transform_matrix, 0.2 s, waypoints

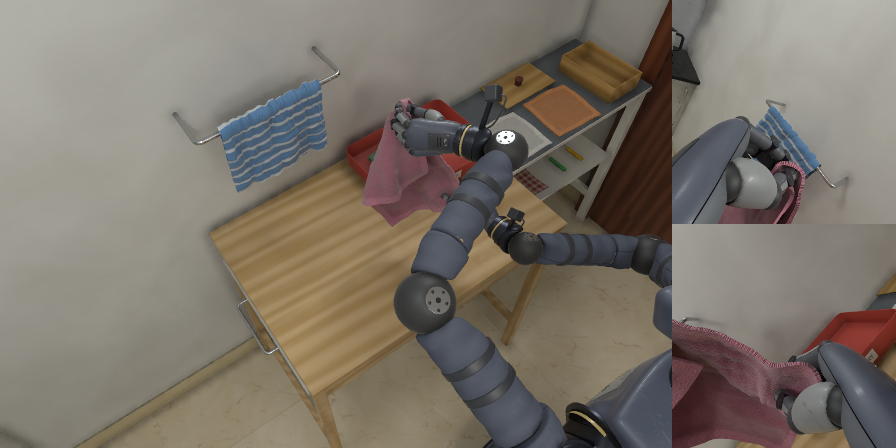R 659 -10 1051, 72 69 -13, 70 -72 6, 0, tips 18 52 118, 25 62 126, 3 56 123, -13 55 122, -28 57 110. L 700 78 1353, 94 -20 -27, -23 -97 -7, 0, tips 19 -48 121, 21 -59 126, 4 -52 123, -13 -50 122, -27 -52 109. Base. Camera 48 549 2099, 53 -24 -81, -50 -86 -8
right matrix: 0.055 0.696 0.716 0.659 0.130 -0.716 0.686 -0.010 0.990 0.055 -0.130 1.051; gripper: 0.000; thumb: 0.018 0.052 0.118; index: 0.025 0.062 0.126; middle: 0.003 0.056 0.123; ring: -0.013 0.055 0.122; little: -0.028 0.057 0.110
left matrix: 0.246 -0.226 0.942 0.700 -0.126 -0.972 -0.200 0.078 0.961 -0.069 -0.268 1.353; gripper: 0.000; thumb: 0.019 -0.048 0.121; index: 0.021 -0.059 0.126; middle: 0.004 -0.052 0.123; ring: -0.013 -0.050 0.122; little: -0.027 -0.052 0.109
base: 0.000 0.000 0.000

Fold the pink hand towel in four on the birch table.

right matrix: 0.026 0.760 0.649 0.656 0.138 -0.646 0.751 -0.015 0.990 0.070 -0.122 1.053; thumb: 0.020 0.076 0.103; index: 0.019 0.035 0.114; middle: 0.004 0.050 0.120
left matrix: 0.248 -0.233 0.940 0.697 -0.130 -0.970 -0.206 0.085 0.960 -0.071 -0.271 1.349; thumb: 0.021 -0.079 0.101; index: 0.019 -0.032 0.114; middle: 0.005 -0.044 0.119; ring: -0.013 -0.051 0.122
